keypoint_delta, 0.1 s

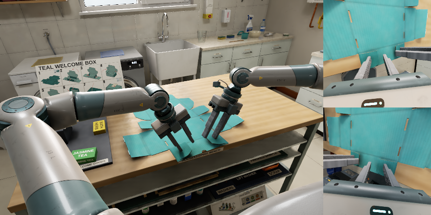R 178 504 610, -39 91 -17, 83 42 35, 46. L 70 504 563, 40 90 17, 83 -43 35, 46. Base. Camera 539, -2 51 86, 100 5 0

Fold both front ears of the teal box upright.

R498509499502500500494498497 L502509500498501498506498502
